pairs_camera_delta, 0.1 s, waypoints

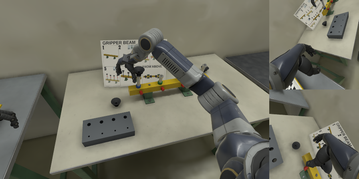R -40 -65 633, 0 71 70, -76 -45 46, 83, tips 15 -2 124, 24 96 125, 6 96 126, -10 40 66, -22 39 60. L -459 150 450, 0 71 71, -45 63 -63, 52, tips 15 -13 124, 24 -81 125, 6 -80 125, -10 -40 66, -21 -39 60. Base. Head -13 45. Camera 617, 0 -71 -71

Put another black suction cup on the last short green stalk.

R: position x=-34 y=+27 z=+19 rotation rx=+0.5 ry=+1.8 rz=+2.4 grip=+1 thumb thumb_x=+0 thumb_y=+0 thumb_z=+0 index index_x=+0 index_y=+1 index_z=+0 middle middle_x=+0 middle_y=+1 middle_z=+0 ring ring_x=+0 ring_y=+0 ring_z=-1 little little_x=+0 little_y=+0 little_z=+0 | L: position x=+0 y=+0 z=-1 rotation rx=+0.2 ry=-0.2 rz=+0.3 grip=-1 thumb thumb_x=+0 thumb_y=+0 thumb_z=+0 index index_x=+0 index_y=-1 index_z=+0 little little_x=+0 little_y=+0 little_z=+0 | base forward=+0 left=+0 turn_left=+0.0 | head pan=+1.0 tilt=-0.1
